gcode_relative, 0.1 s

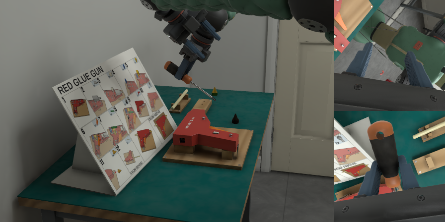R 763 -86 173, 48 -7 -87, -31 -94 -10, 30. L 667 84 307, -59 -35 -72, -62 -38 69, 55. Base. Camera 574 1326 594, 16 -92 -36, -99 -16 -3

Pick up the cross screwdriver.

T1 G91 G1 X-20.1 Y15.5 Z10.2 A-0.4 B-2.8 C7.4 S20.1
T2 G91 G1 X-0.8 Y-3.3 Z-0.4
